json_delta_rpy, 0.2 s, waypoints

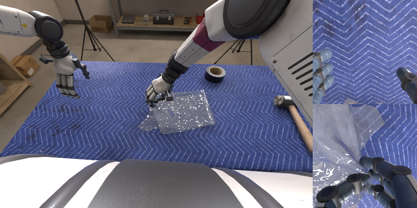R 554 50 78, -14 44 -89, -33 82 46, 0, tips 0 -1 142, 23 1 144, 0 14 148, -23 1 143. L 550 361 176, 0 0 -100, 99 -14 0, 100, tips 0 60 145, 23 -58 146, 0 -58 146, -23 -58 146. Camera 152 5 579, 61 4 -79, 6 -100 0

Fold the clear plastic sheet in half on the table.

{"right": {"position": {"x": -1.5, "y": 8.1, "z": -11.9}, "rotation": {"roll": 1.0, "pitch": -0.1, "yaw": 0.2}, "thumb": {"thumb_x": 0.0, "thumb_y": 7.5, "thumb_z": -3.9}, "index": {"index_x": 0.0, "index_y": -0.3, "index_z": 0.0}, "middle": {"middle_x": 0.0, "middle_y": -13.1, "middle_z": -5.0}, "ring": {"ring_x": 0.0, "ring_y": -0.5, "ring_z": -0.2}}, "left": {"position": {"x": 0.3, "y": 0.0, "z": 0.1}, "thumb": {"thumb_x": 0.0, "thumb_y": 0.4, "thumb_z": 0.3}, "index": {"index_x": 0.0, "index_y": 0.2, "index_z": 0.8}, "middle": {"middle_x": 0.0, "middle_y": 0.2, "middle_z": 0.8}, "ring": {"ring_x": 0.0, "ring_y": 0.3, "ring_z": 0.8}}}
